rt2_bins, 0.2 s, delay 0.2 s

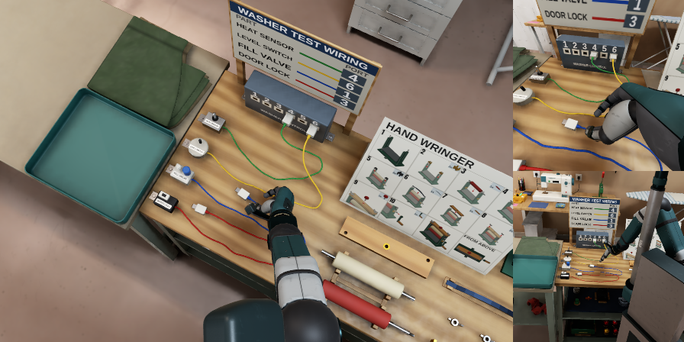R 55 567 78, -50 28 -82, 72 66 -22, 13, tips 15 28 124, 15 67 125, 6 44 74. Base. Camera 3 245 1337, 3 31 -95, 99 -12 0

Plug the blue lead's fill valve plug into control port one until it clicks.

0 118 141 117 125 126 134 235 128 129 128 128 127 128 128 128 126 128 128 128
